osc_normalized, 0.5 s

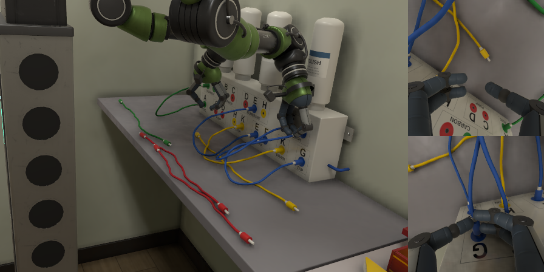R 482 -112 113, 11 -1 -99, 13 99 1, 3, tips 0 -12 129, 12 5 131, -12 12 131. L 409 219 93, 11 0 -99, -58 82 -7, 26, tips 0 22 129, 12 -21 130, -12 -21 131. Base. Camera -192 -847 436, 46 82 -34, 88 -46 9

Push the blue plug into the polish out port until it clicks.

[0.015, 0.003, 0.005, -0.008, 0.007, 0.060, 1.00, 0.000, 0.000, 0.000, 0.000, 0.000, 0.000, 0.000, 0.000, 0.000, -0.008, 0.001, 0.003, 0.000, 0.000, 0.000, 0.58, 0.000, 0.000, 0.000, 0.000, 0.000, 0.000, 0.000, 0.000, 0.000, -0.002, 0.000, 0.000]
